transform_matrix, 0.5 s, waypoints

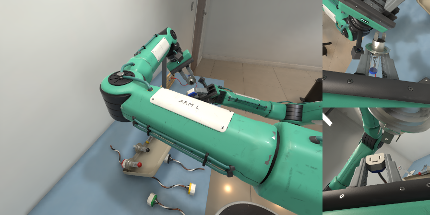R 526 196 1024, -22 87 44, 54 48 -69, 31. L 636 139 1021, -28 -49 -82, 30 77 -57, 20. Camera 102 514 1353, 73 -30 -62, -39 -92 -1
right matrix: 0.813 0.540 -0.217 0.526 -0.087 0.481 0.872 0.196 0.575 -0.691 0.438 1.024; gripper: 0.031
left matrix: -0.911 0.299 -0.284 0.636 0.406 0.768 -0.495 0.139 0.070 -0.566 -0.821 1.021; gripper: 0.020

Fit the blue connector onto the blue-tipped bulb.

right matrix: 0.878 0.461 -0.127 0.531 -0.106 0.446 0.889 0.192 0.467 -0.767 0.441 1.025; gripper: 0.000
left matrix: -0.913 0.297 -0.281 0.636 0.403 0.767 -0.500 0.138 0.067 -0.569 -0.819 1.021; gripper: 0.000
